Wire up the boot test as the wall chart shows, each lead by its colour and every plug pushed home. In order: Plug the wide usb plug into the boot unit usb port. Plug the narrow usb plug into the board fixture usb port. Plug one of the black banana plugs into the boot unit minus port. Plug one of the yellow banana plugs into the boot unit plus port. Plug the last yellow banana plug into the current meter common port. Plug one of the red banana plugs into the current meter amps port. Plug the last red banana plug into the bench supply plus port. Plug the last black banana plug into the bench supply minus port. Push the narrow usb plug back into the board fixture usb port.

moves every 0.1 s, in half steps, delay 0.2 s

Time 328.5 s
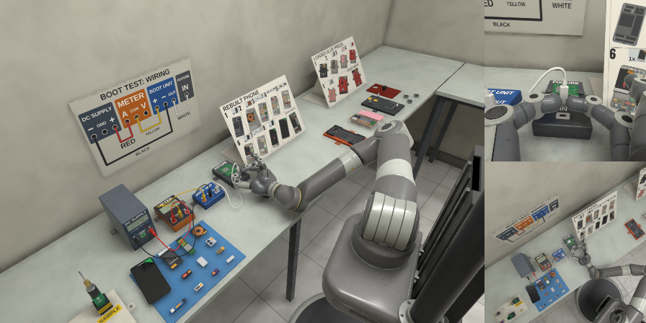C540 R482710489427506568568501573004t500483659i530594676m500511660r470597676e616658463

R505508495501502494500
R503506494501500496500
R500508500498500498500
R495510505
R493510507
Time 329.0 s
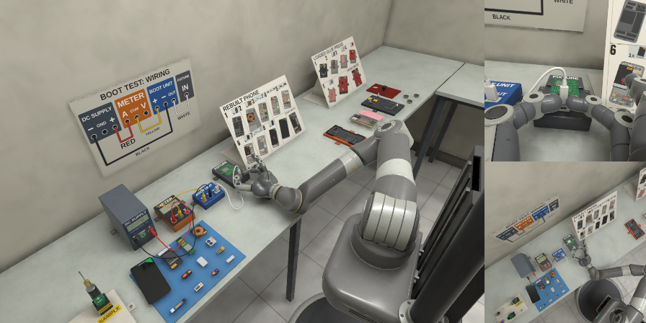C540 R483712487428509569569498573004t500483659i530594676m500511660r470597676e616658463

R493508507
R493508505
R495508505
R497508504
R497508504
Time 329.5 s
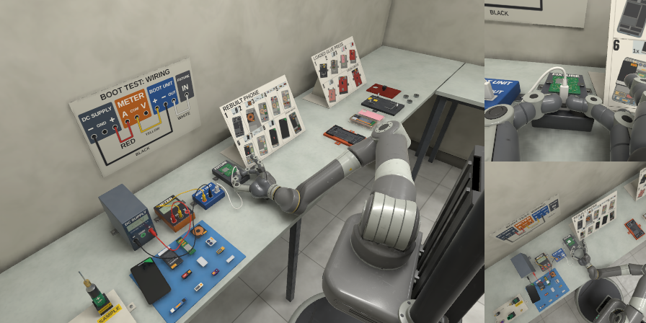C540 R482714489428509569569498573004t500483659i530594676m500511660r470597676e614659464

R500508500e498500502
R505510497e496498501
Re498502500
R503510496
R502512498
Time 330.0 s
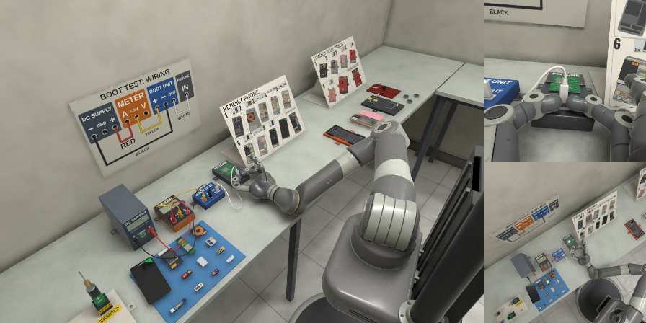C540 R482715489428509569569498573004t500483659i530594676m500511660r470597676e613659464

hold
R500512498
hold
hold
hold
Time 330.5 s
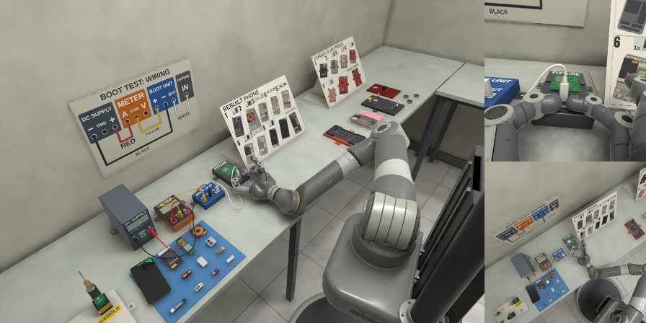C540 R482716489428509569569498573004t500483659i530594676m500511660r470597676e613660464

R502508498
R502504498
R500498498
R500492498
R502486498
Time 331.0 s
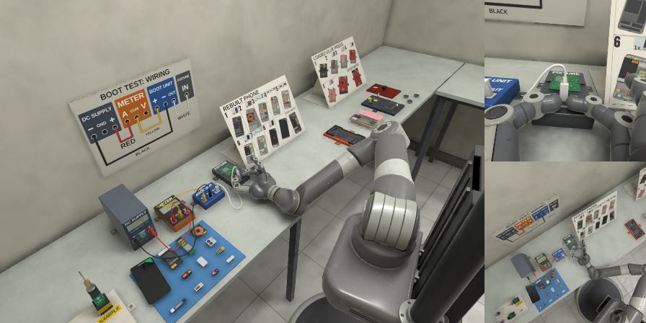C540 R482715489428510569569498573004t500483659i530594676m500511660r470597676e614659464

R502482498
R500486500
R498492500
R500496500
R500498500
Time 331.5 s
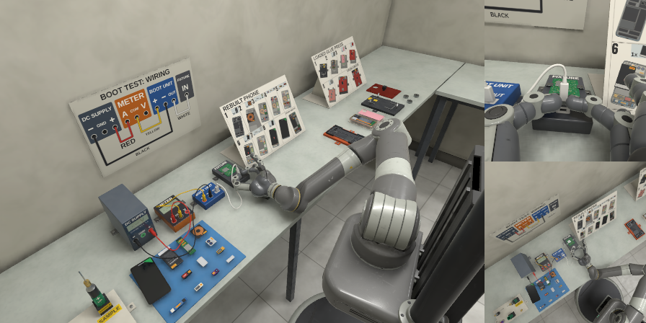C540 R482712489428510569569498573004t500483659i530594676m500511660r470597676e614656464

hold
hold
R500494500t500516490i500502500m500477485r500500499
R502488500t500519487i500501500m500472480
R508480502500500498500r500499500
R519476506497498493500t500520487r500499501
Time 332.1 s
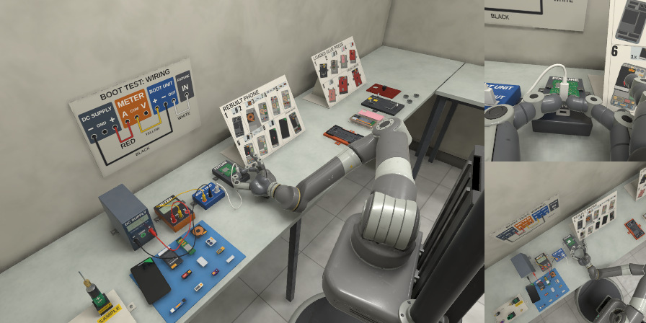C540 R482711489428509569569498573004t500483659i530596676m500511660r470596675e615655464

R542484512491494484500i500499500m500471480r500498501e543418476
R564496515486490477500
R569502513485490473500
R563504512484490468500t500523483m500477485
R559504509484490466500t500521485m500480488
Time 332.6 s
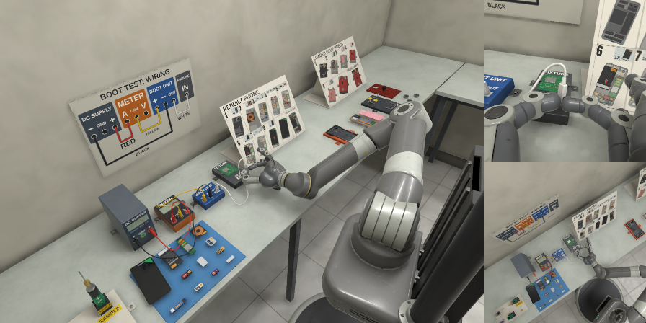C540 R495708492427527563564493577000t500484660i530595676m500502654r470594676e624631456

R559502509484490466500
R555504509482490466500
R551504508484492466500t500521485m500479487
R546502505486494467500
R524500503490496480500
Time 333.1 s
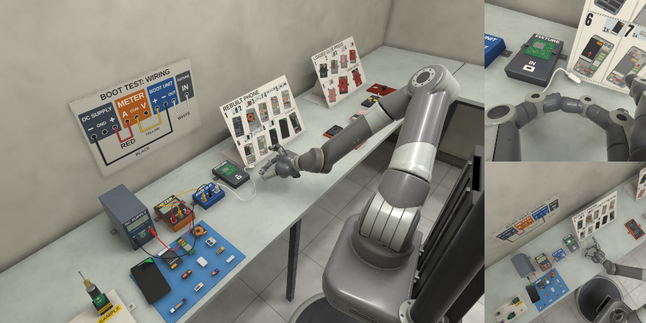C540 R511710494435557550553487584000t500485660i530595676m500502655r470594676e619597441

Rt500518487i500494503m500482489r500494502
R502502502500500498500t500514490i500491503m500487493r500491503
Rt500510492i500491503m500493496r500491503
Rt500506495i500491503m500498500r500491503
Rt500502497m500504503r500495502
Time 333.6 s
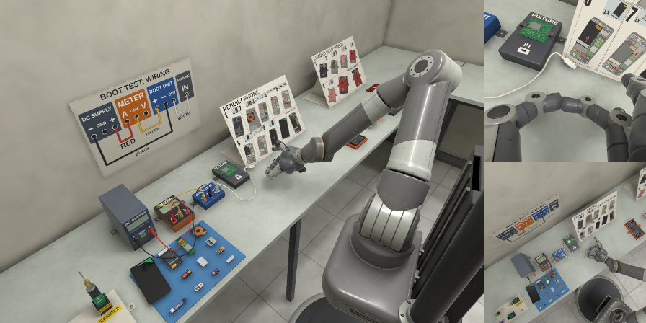C540 R514710494440565546551486585000t500485660i530587679m500503656r470587679e614590437

Ri500505499r500506498
R502494498t500500497i500513495m500506503r500513495
R505486495t500494499i500520491m500512503r500520491
R502486492500494492500t500489499i500523488m500516502r500525487
R492492490497488483500t500490500i500528482m500514501r500529482
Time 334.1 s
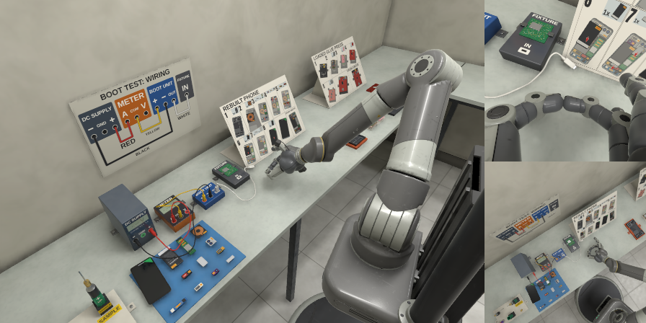C540 R515709493440565547551486585002t500484658i530594676m500509659r470594676e615588435

R482498486497484475500i500521486r500521486
R481504484496484469500i500515489m500503500r500514490
R483504484494486468500t500499500
R485502483493486472500
R489500484495486475500t500501500m500499500
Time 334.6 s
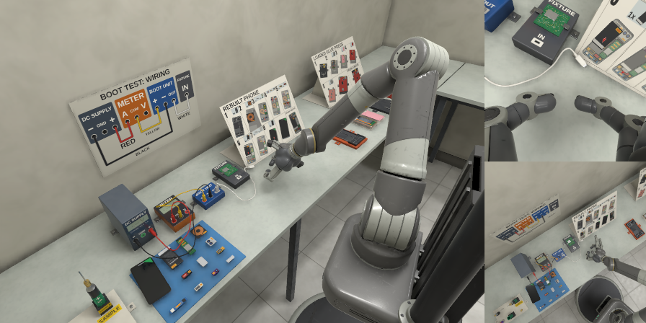C540 R511709489451579536534479592025t500475658i530624658m500523660r470624658e593576429

R489500482495488475500
R487500481493490474500t500502500
R488500477493488472500m500499500e423486467
R490500476492486468500e432492473
R491500472491486464500e435496477
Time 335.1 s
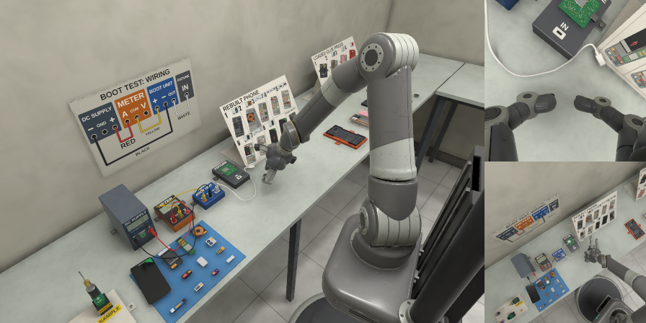C540 R508710484467591526517479596022t500476658i530624657m500522660r470625657e572570420

R490500467491486464500
R492500466490486466500
R494502466490486466500
R495502464488484465500
R494502460488484465500
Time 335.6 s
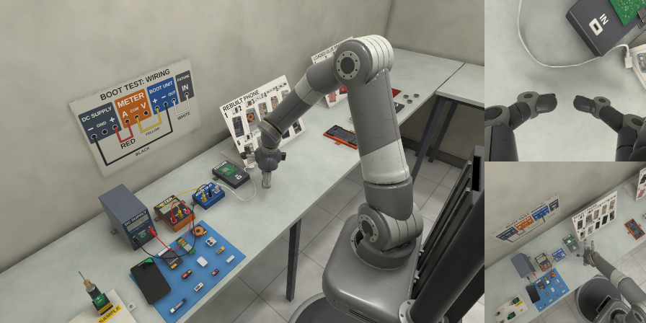C540 R507710475495599515498485599021t500477658i530625657m500521660r470625657e558570416

R496502458488482467500
R498502457486482467500
R501504453486482469500
R501508451488480469500
R502522460490484476500
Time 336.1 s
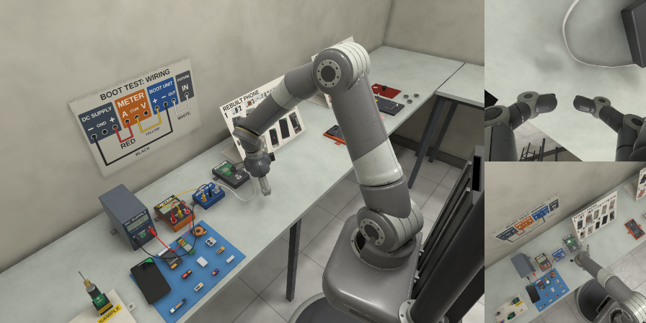C540 R507710463524597505479501598021t500477658i530625657m500521660r470625657e547574417

R500540478494492487500
R502546492
R502536498498500500500
R504522499
R511510498500500500500
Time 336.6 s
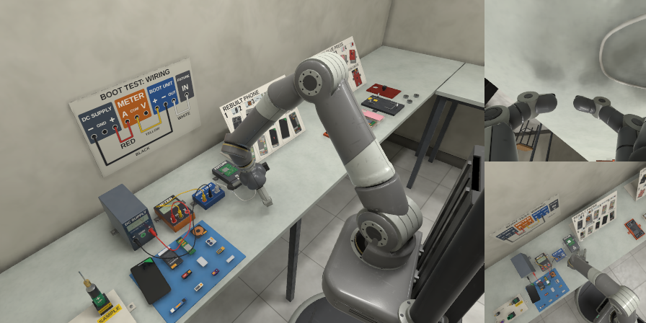C540 R507719457535594502472509596021t500477658i530625657m500521660r470625657e538580420

R519502498
R523500498
R527500497
R531500496
R536500495
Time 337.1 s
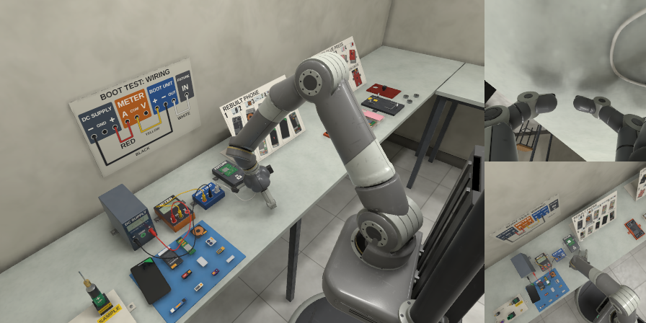C540 R512720456535594502472508596021t500477658i530625657m500521660r470625657e540579420

R540500492
R545500488
R546500484
R544498482
R545500480
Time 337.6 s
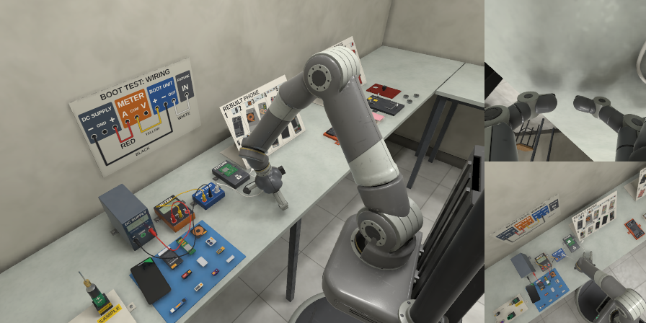C540 R524720453535594502472508596021t500477658i530625657m500521660r470625657e545575417

R543500478
R541500475
R542500473
R542500473
R535496478
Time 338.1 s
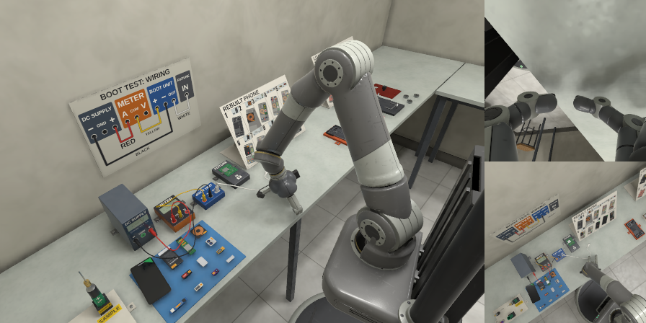C540 R536720447535594502472508596021t500477658i530625656m500521660r470625657e550570413

R525488485
R514478491
R505468495
R497462506500498502500
R488462522501494506500
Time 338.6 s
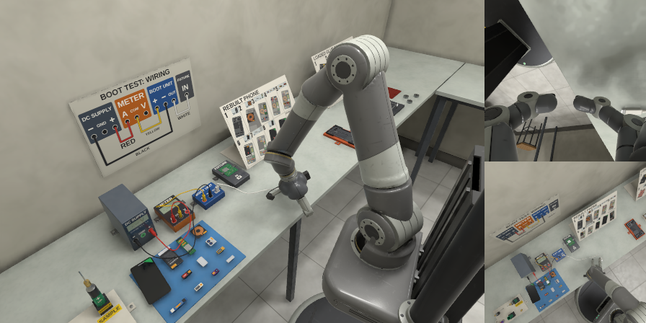C540 R542715443535594502472508596021t500477658i530625657m500521660r470625657e556566406

R478468539502492511500
R470478551503490515500
R463484562506488520500
R460488568506486522500
R457490573508484524500
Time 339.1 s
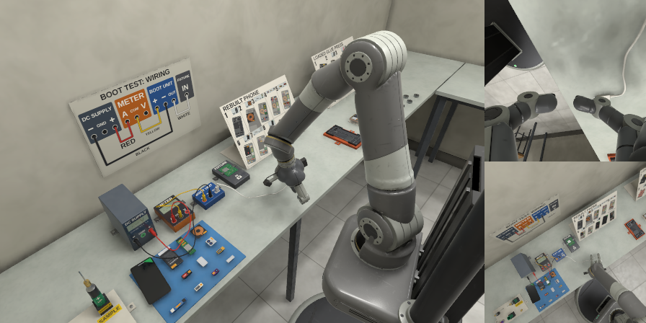C540 R535708454523597508463501593021t500477658i530625657m500521660r470625657e561564403

R454492581507482528500
R454494581507482528500
R457496575507484526500e521512539
R463498562508488522500e521512537
R473498546507492518500
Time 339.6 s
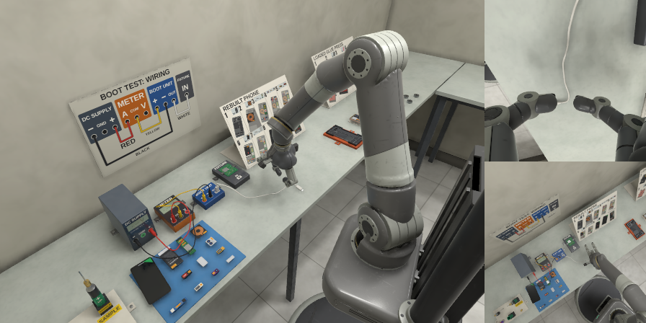C540 R522706476498599515450486585021t500477658i530625657m500521660r470625657e565566411

R482500527504494511500
hold
hold
R500498498
hold
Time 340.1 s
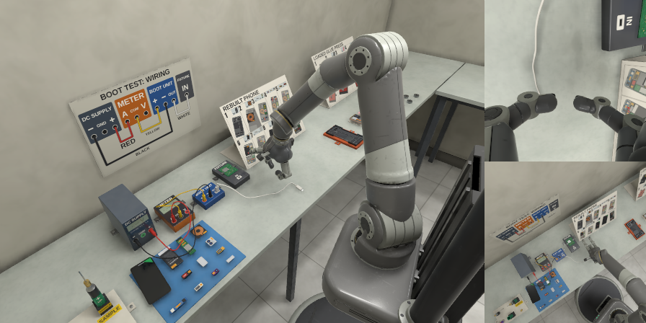C540 R518706483489598518447479582021t500477658i530625657m500521660r470625657e567568415

R504502501500502500500
R510504502500508500500
R516504503498516500500
R524506503498522500500
R532508504498526500500
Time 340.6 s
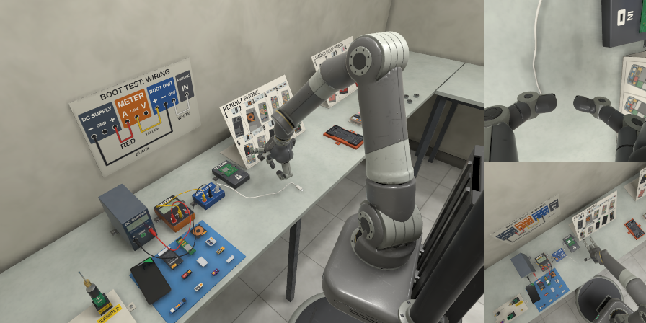C540 R520706483490598518453480586021t500477658i530625657m500521660r470625657e567567415

R538508505498530500500
R540510506498534500500
R540510506498534500500
R540510506498532500500
R536508505498530500500
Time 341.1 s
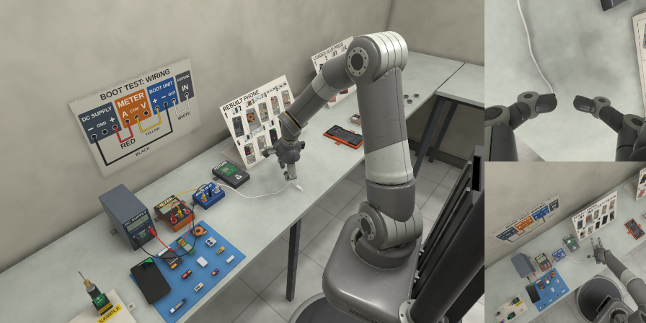C540 R530709485496598518481482596021t500477658i530625657m500521660r470625657e566567415

R527506505500524498500
R520506504500516498500
R512504500500510500500
hold
hold
